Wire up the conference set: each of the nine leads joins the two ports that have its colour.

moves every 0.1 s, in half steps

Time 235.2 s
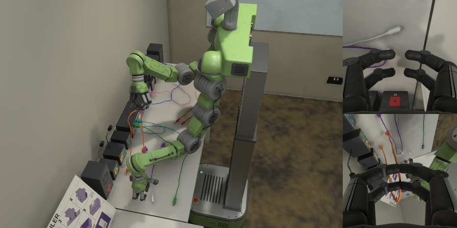C544 R450761530502588452591478464000t519495631i518505631m482507632r482493632e506749588 L450831453500600500477500403015t519515630i518485630m482484630r482515630e511787498

R499458498494460531500
R499460498496460530500
R500460500497460531500
R500460500497460531500
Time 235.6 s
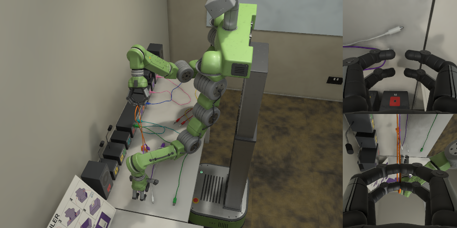C544 R449752529497586450600500494000t519495631i518504631m482507632r482493632e506745587 L450831453500600500477500403015t519515630i518485630m482484630r482515630e511787498

R501460502497462531500
R501460502498462533500
R502460503501462534500
R504462503500464532500
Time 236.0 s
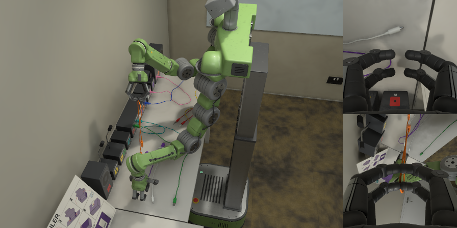C544 R448745529492585447596521520000t519495631i518504631m482507632r482493632e507741588 L450831453500600500477500403015t519515630i518485630m482484630r482515630e511787498

R505466504500466530500
R506466506501464531500
R506462506502462536500
R507464508503462537500
